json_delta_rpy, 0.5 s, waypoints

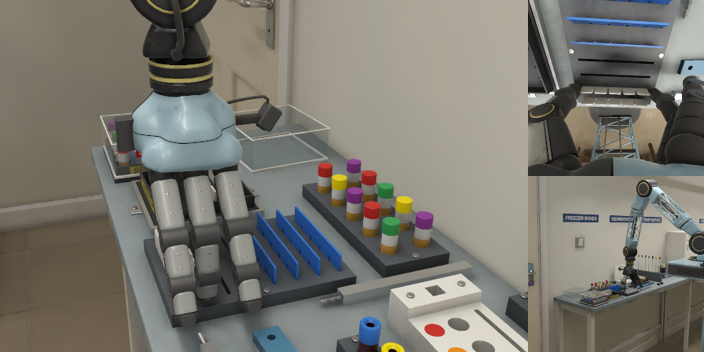R 585 1 40, 0 -1 -100, -5 -100 1, 118, tips 0 -73 176, 30 114 166, 0 68 178, -30 114 166. Camera 439 -536 370, 36 84 -41, 92 -39 1

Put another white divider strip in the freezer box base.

{"arm": {"position": {"x": 0.5, "y": -0.3, "z": 15.6}, "grip": 0.66, "thumb": {"thumb_x": 0.0, "thumb_y": 5.8, "thumb_z": 0.8}, "index": {"index_x": 0.0, "index_y": -10.8, "index_z": 6.7}, "middle": {"middle_x": 0.0, "middle_y": -8.3, "middle_z": 0.8}, "ring": {"ring_x": 0.0, "ring_y": -10.8, "ring_z": 6.7}}}
